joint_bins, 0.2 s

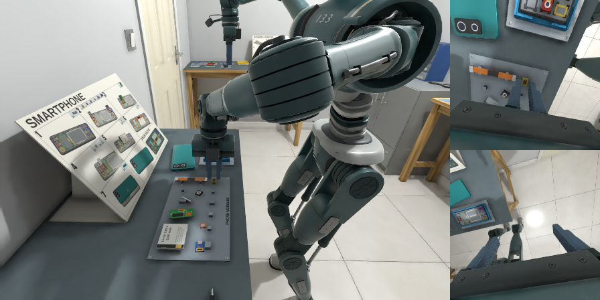R joints -22 124 30 121 119 -78 44, 359 -289 1131, 0 0 -100, 0 -100 0, 110. L joints 87 46 -113 113 -103 67 -20, 394 185 888, 1 -1 -100, -100 -1 -1, 16. Torso joints 456. Base. Camera 347 716 1280, 3 -86 -50, -100 -3 0

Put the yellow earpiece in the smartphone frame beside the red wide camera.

128 128 128 128 128 128 128 255 126 125 128 123 129 128 127 36 128 128 128 128
